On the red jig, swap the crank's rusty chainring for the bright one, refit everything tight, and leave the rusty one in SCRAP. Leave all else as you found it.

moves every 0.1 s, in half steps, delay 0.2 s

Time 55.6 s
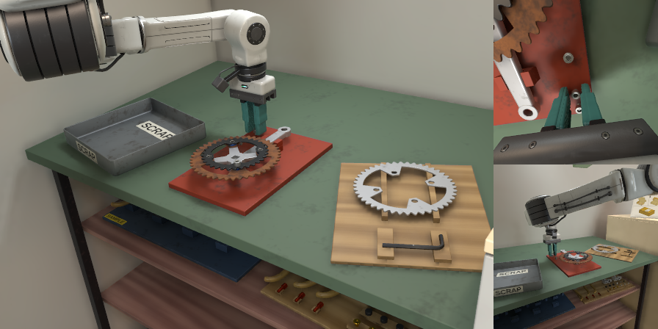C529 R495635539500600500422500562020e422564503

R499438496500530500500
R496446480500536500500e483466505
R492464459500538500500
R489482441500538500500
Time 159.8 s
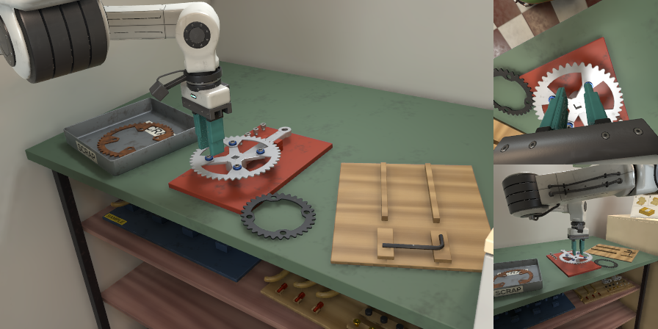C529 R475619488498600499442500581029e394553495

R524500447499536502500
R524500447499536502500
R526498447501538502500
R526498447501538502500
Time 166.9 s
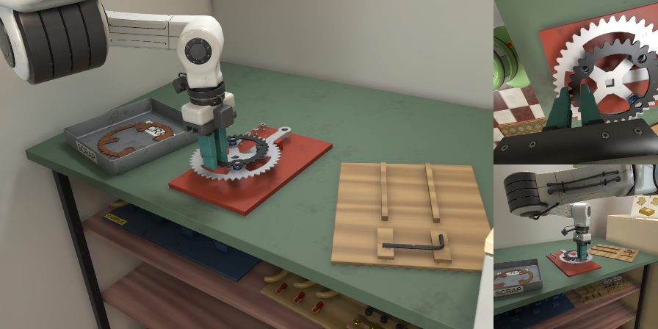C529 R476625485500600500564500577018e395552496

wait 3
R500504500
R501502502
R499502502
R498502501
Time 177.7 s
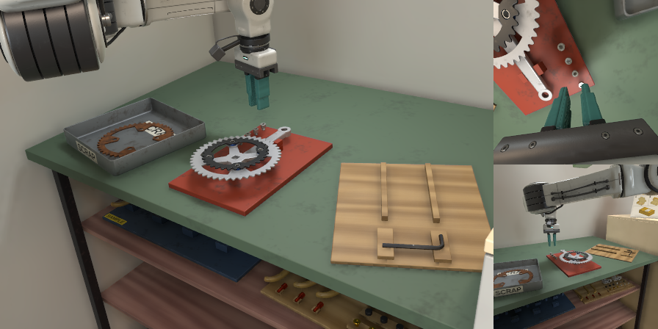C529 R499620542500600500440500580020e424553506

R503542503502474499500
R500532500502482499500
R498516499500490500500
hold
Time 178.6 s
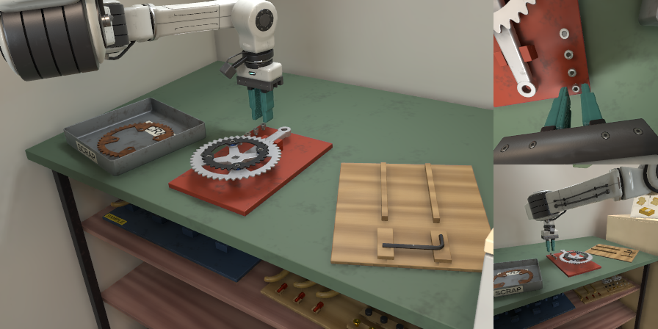C529 R500630544500600500422500562020e428560505

R499518498
R498510501
hold
hold
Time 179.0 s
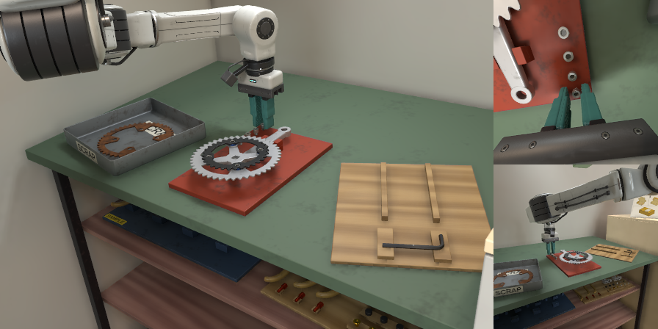C529 R500634544500600500422500563020e429562505

R501498498502500499480
hold
hold
R498500501
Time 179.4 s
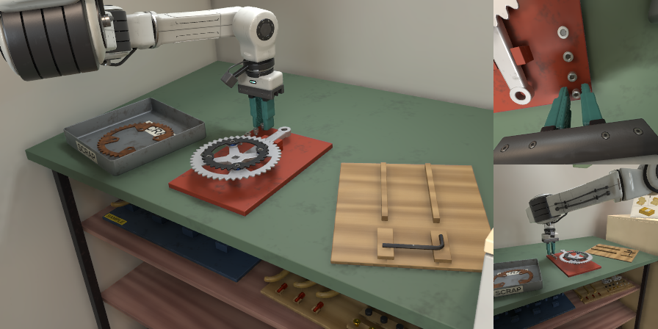C529 R500635544500600500422500563020e429562505

hold
hold
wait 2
R500480500e497480505
R500456500
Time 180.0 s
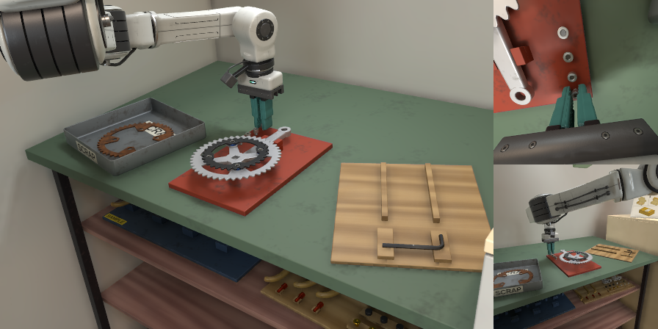C529 R500634544500600500422500563012e428562505

R499430496
R494422487
R482438459
R469466430498498501500
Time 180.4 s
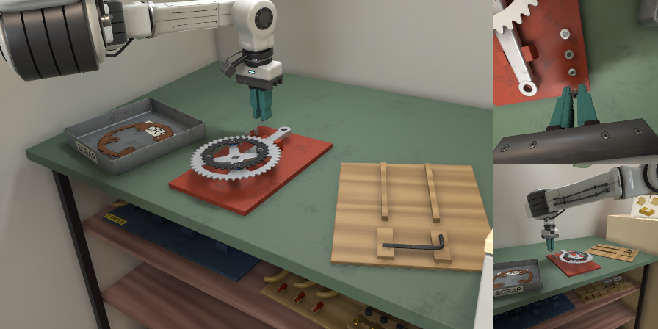C529 R500626544500600501422500562012e427557506

R458488408e431496485
R454496401
R454500399
R455502405498498501500
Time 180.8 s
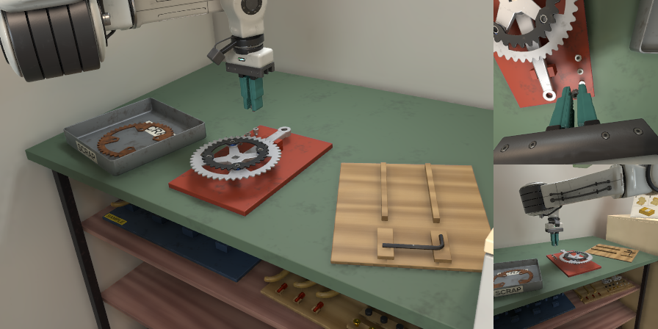C529 R494618531500600501421500562012e416554504

R465500423
R475500445e471500488
R487502470
hold
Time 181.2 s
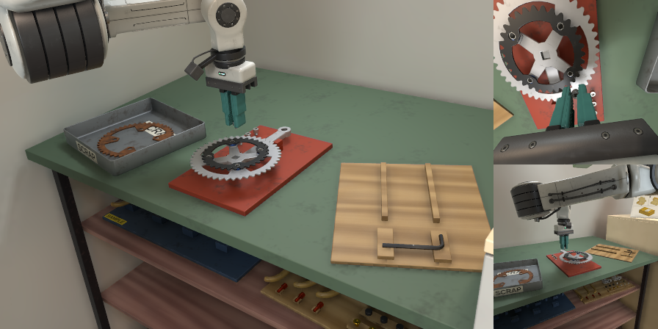C529 R486618514500600501421500561012e403556499

hold
hold
hold
R500512500
R499524498
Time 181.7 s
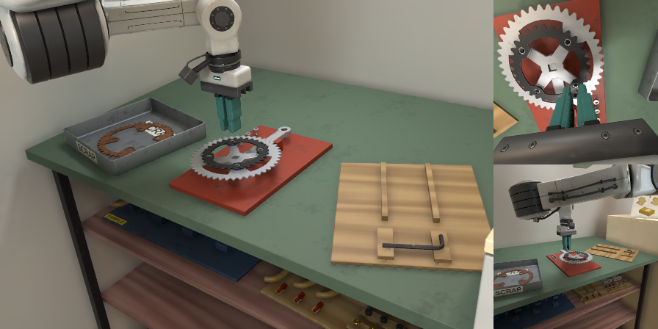C529 R483618509500600500421500561012e401556499

R499524498
R500516500
R500512500
R500510500
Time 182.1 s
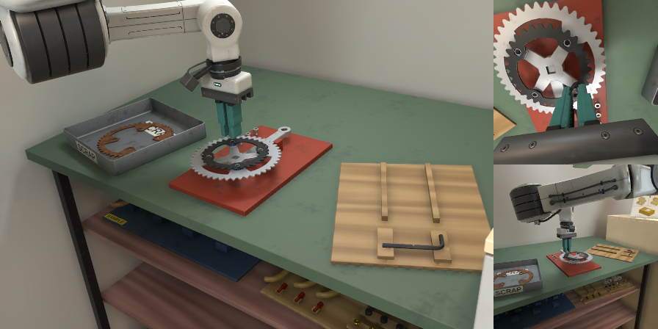C529 R483621509500600500421500561012e401558498

hold
hold
R500500500500546500500
R500500500500592500500e500476506
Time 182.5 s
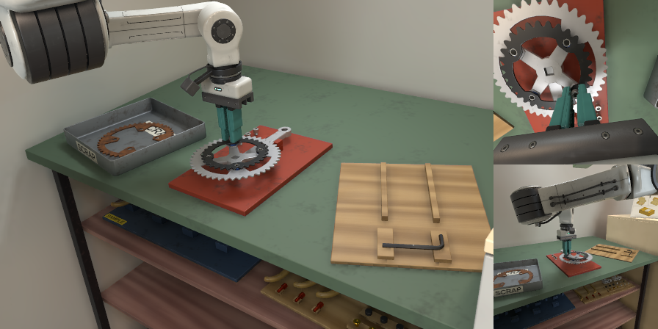C529 R483623509500600500421500561012e402559498

R500500500500610500500
R499500498500604500510
R499500498500568500506
hold
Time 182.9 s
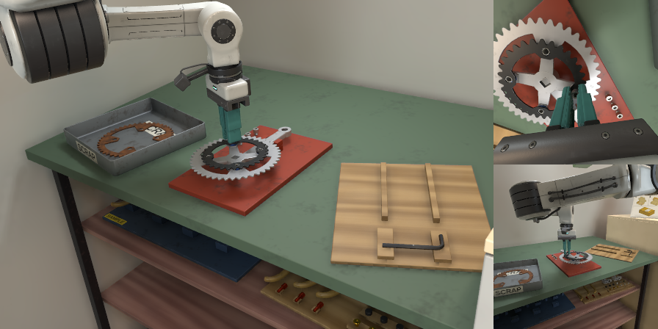C529 R483623509500600500462500592012e402555499

R500500500
R501500502
R500502508
R496504514e498494501
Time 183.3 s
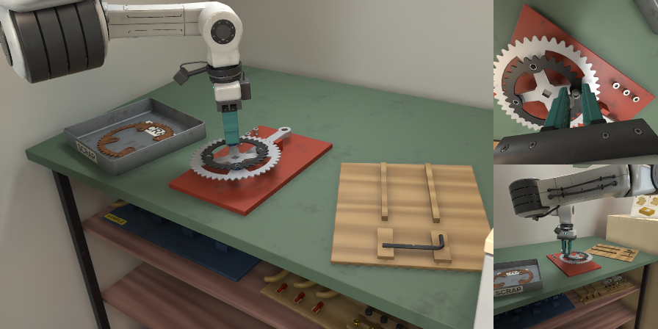C529 R483624509500600500491500600022e402554499

R484502509
R473500502
R478500490
R495500476
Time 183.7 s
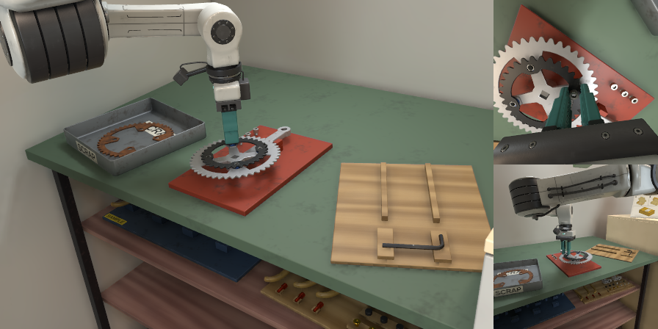C529 R483624510500600500491500600019e401554499

R530500481
R551500497
R543500512
R514500521
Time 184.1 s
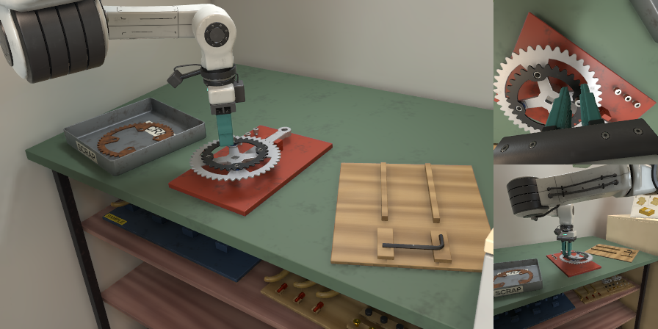C529 R480624508500600501490499600019e400554499

R473498516
R449498503e453492481
R457498488e458490483
R487498477
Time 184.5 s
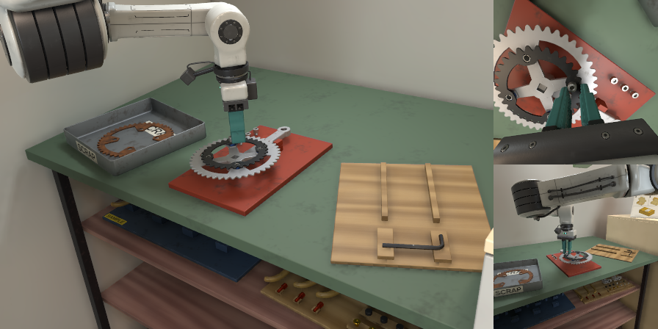C529 R485624510500600500491500600018e404555500

R528500481
R551500496
R543500510
R514500521
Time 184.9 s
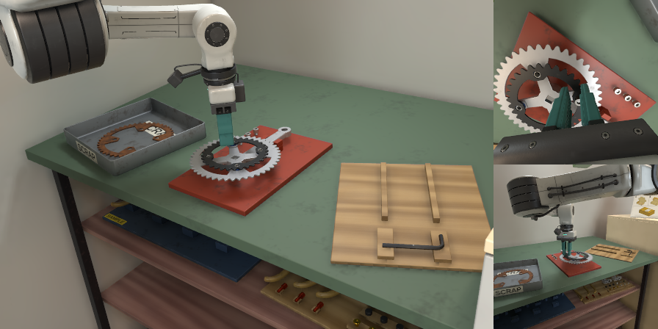C529 R480624508500600501490499600019e400554499

R474500518
R449500503
R456498486
R487498477e484494494
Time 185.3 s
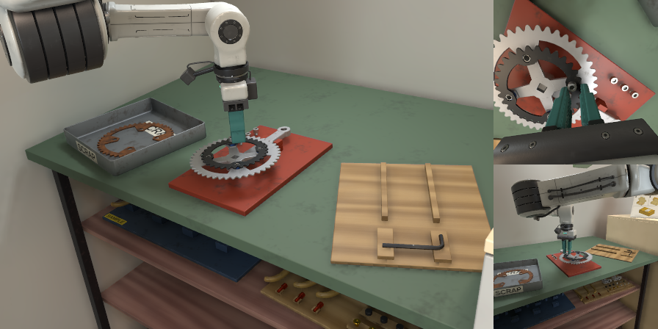C529 R486624510500600500491500600018e404554500

R528500481e522496512
R551500497
R543500510
R513500521
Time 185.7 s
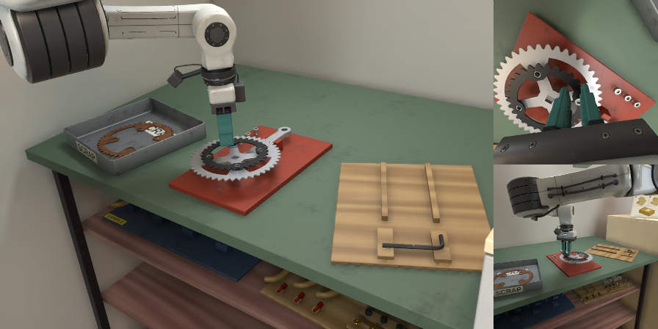C529 R482624508500600501490499599019e400554499

R472500517
R449500503
R459498487
R487498477
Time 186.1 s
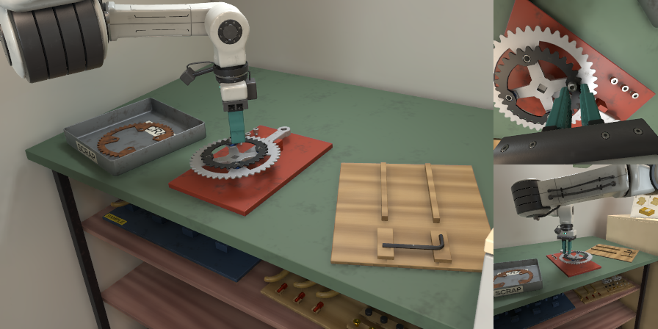C529 R486624510500600500491500600018e404554500

R528498481
R551500496e550500523
R543500510
R513500521
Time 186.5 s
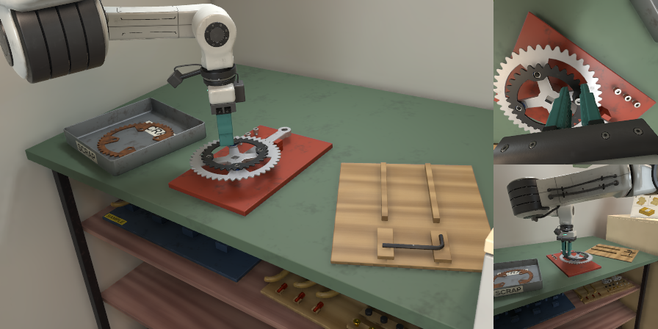C529 R480624508500600501490499600018e400554498

R474500518
R451500502
R456498486
R484498475
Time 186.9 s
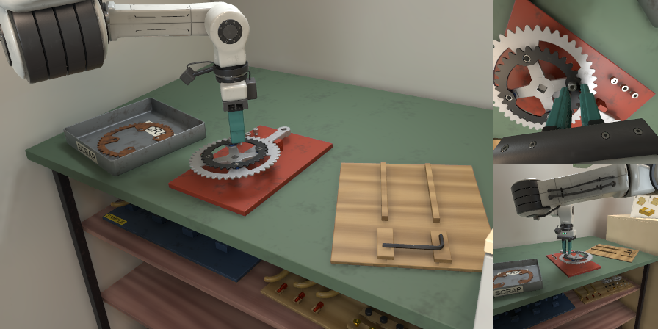C529 R485624510500600500491500600019e404554500

R528500481
R553500497
R545500510e541496519
R514500521
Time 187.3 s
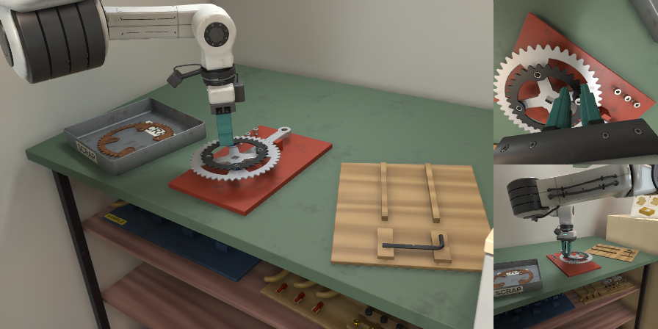C529 R481624508500600501490499599019e400554498

R472500519
R449500503
R456500486
R484498475
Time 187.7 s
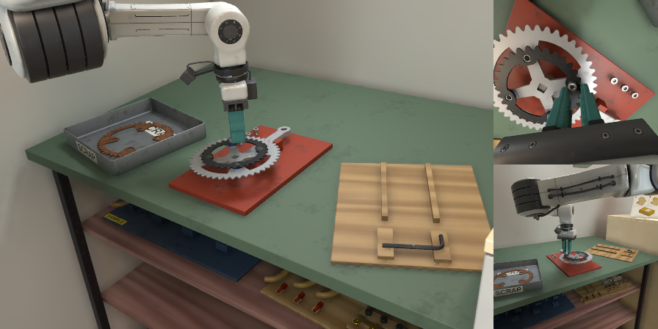C529 R485624510500600500491500600019e404554500

R528498481
R553500497
R545500512
R517500522
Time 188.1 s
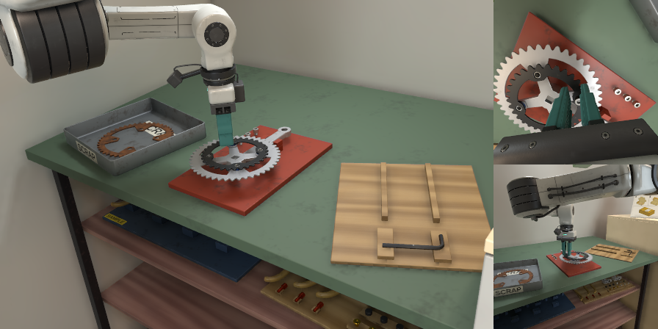C529 R481624508499600501490499599018e400554499

R487500519
R474500505
R476498497
R487500491
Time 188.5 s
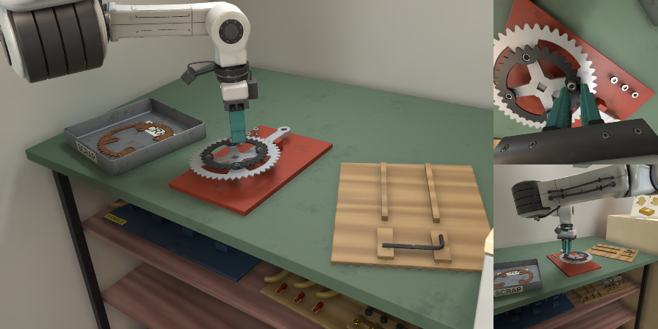C529 R487624510500600500491500600018e405555500

R495500491
hold
hold
hold
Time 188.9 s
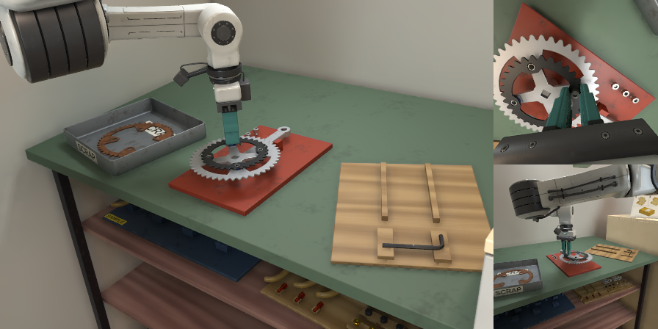C529 R483624509500600500490500600018e402555499

R502482499500496500503e501484504
R503468503500488500500
R507472523500476500500
R512486542500468500500
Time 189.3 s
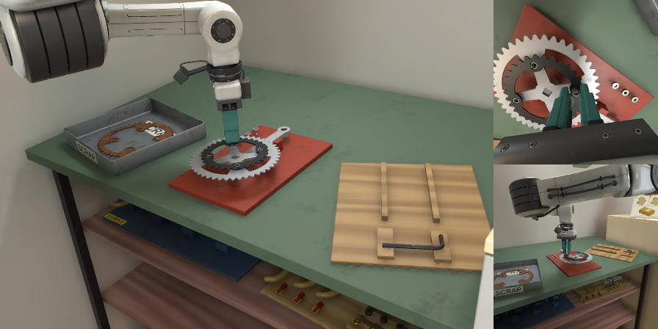C529 R483623509500600500489500599018e402554499

R518496555500464500500
R519500559500462500500
R518500561500462500500
R518500561500462500500e531498512
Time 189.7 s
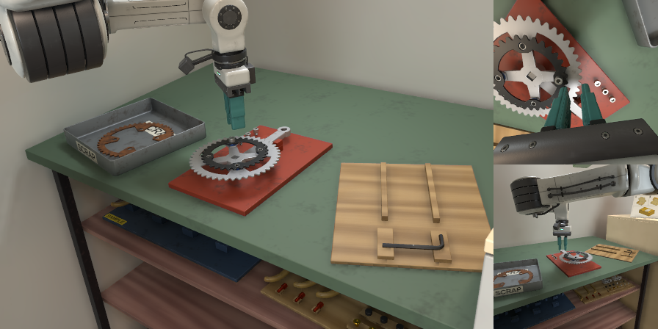C529 R486619516500600500469500595021e405553501

R519504557502462499500e533500511
R517512549502462499500e529506508
R509528531500462500500e521520502
R504544513500466500500e510526497
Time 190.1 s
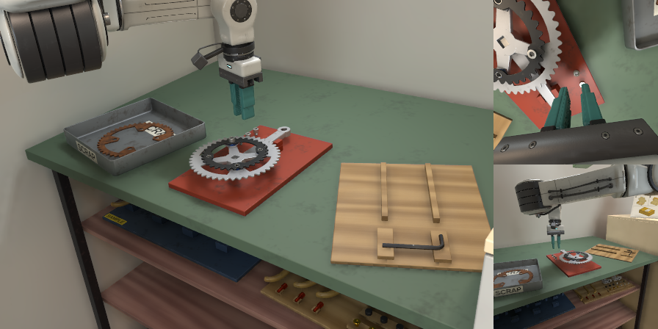C529 R490620530500600500441500581021e412553503

R501544502502472499500
R500530500502480499500
R499516498
hold
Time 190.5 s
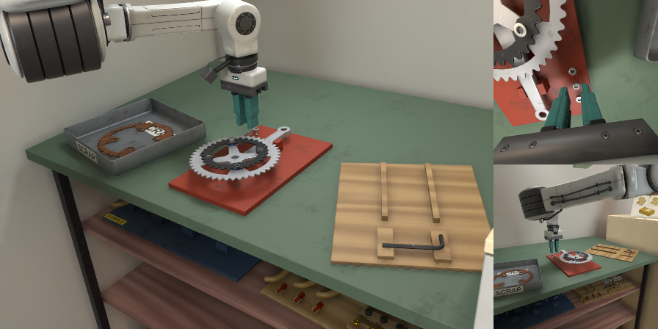C529 R491628533500600500424500565021e415558503

R500500500500500500500
R500498500
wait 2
R500510500
R498522501
R500524500
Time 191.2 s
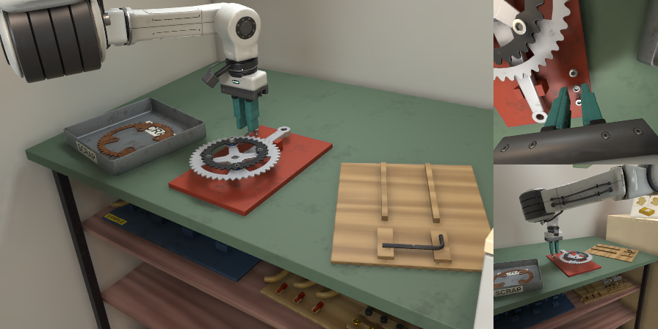C529 R491630533500600500422500563021e415559503

R500518500
R499510498
hold
R500500500
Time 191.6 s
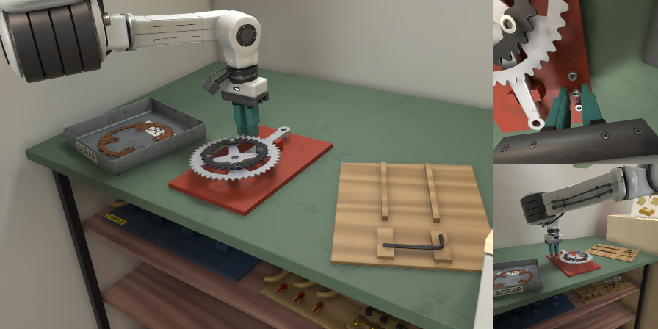C529 R491633533500600500422500563021e416562502

R500500500500500500479
hold
hold
hold
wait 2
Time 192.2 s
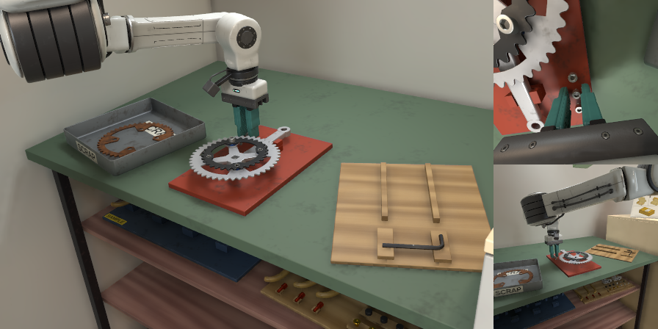C529 R491635533500600500422500563021e416562502

hold
hold
R500478500
R500456500
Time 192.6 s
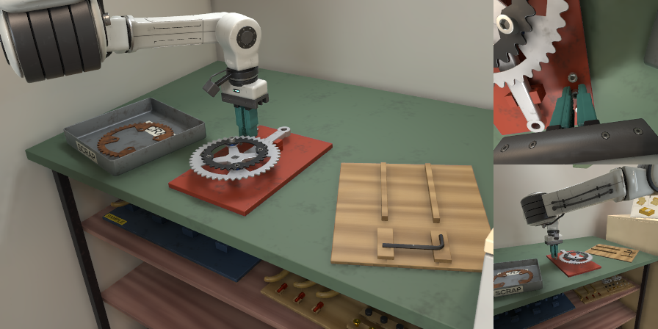C529 R491635533500600500422500563011e416562502

R499432496e494462508
R500424485500498500500e490456507
R496438457e477466500
R493466425e471486494
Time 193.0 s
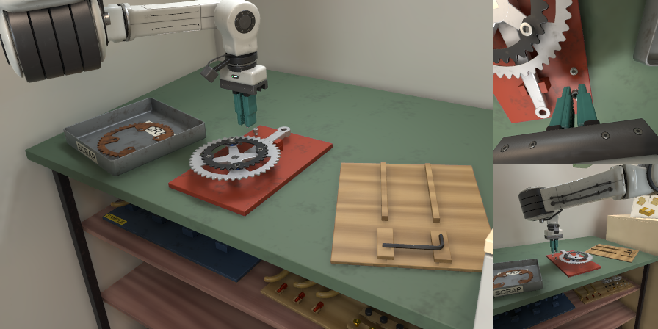C529 R491626533500600500422500563011e415558503

R490486401e467502489
R489496393e471510488
R490500388e478510490
R490502386498498501500e481510491
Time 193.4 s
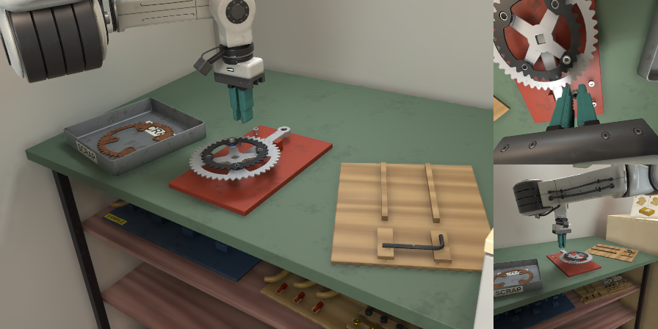C529 R489617516500600501422500562011e409554502

R489500391
R491500398
R493500419
R495500441
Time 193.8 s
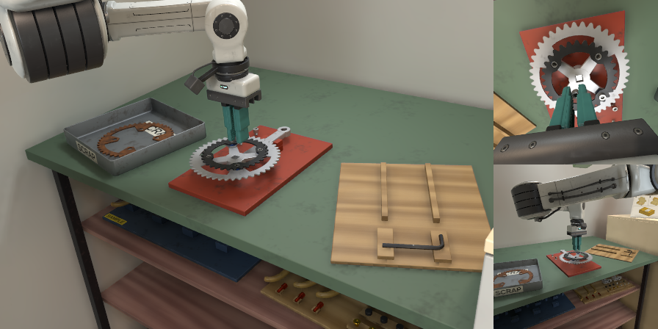C529 R487618496500600501421500561011e405556500

R497500470
hold
R499500498
hold
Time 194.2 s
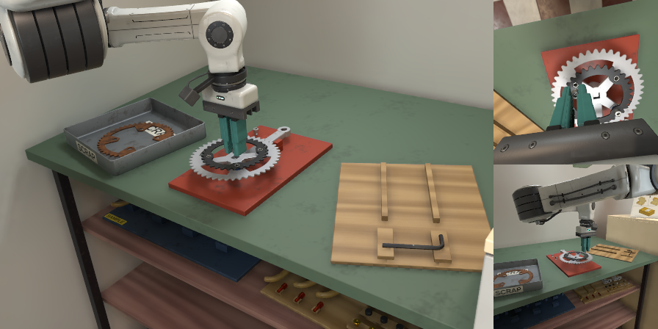C529 R486618483500600500421500561011e405558500

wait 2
R500512500
R500524500
R500524500
R501516502
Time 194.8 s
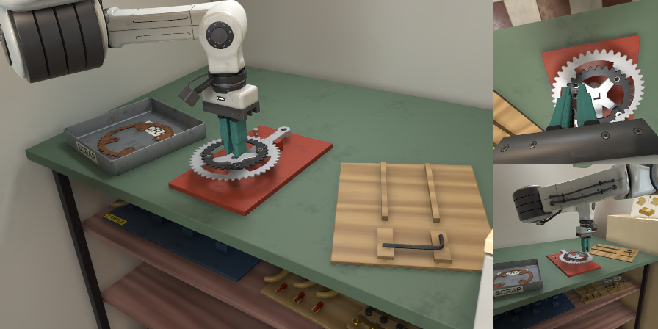C529 R486619483500600500421500561011e405559499

R500512500
R500510500
hold
hold
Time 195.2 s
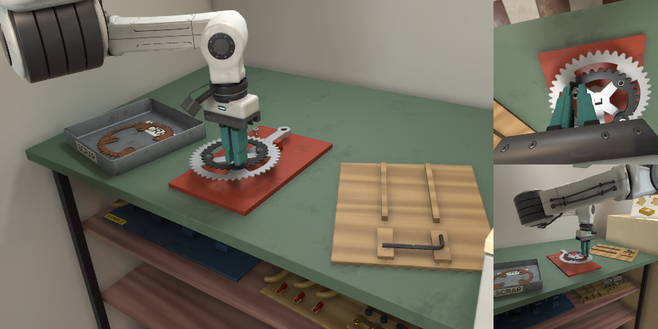C529 R486623483500600500421500561011e405561499

R500500500500544500500e505476509
R500500500500590500500
R500500500500610500500
R500500500502604499510
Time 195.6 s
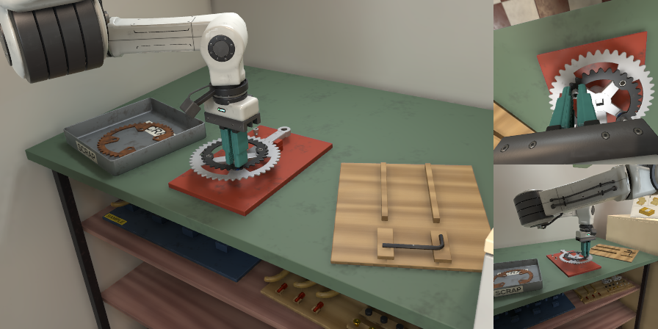C529 R486624483500600500423500564011e405560499

R500500500502568499506e504474507
hold
hold
R500500500
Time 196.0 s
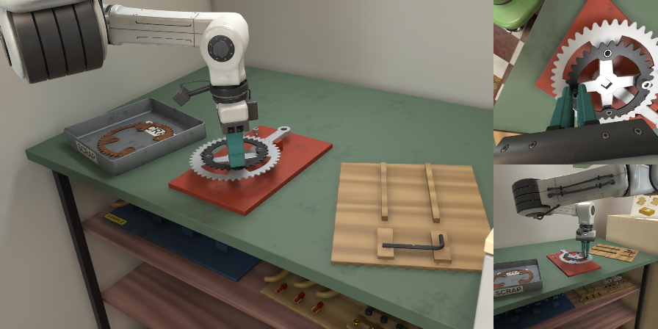C529 R486624483500600500489500599011e406553501

R500500500500500500500
hold
R500502506
R496502514
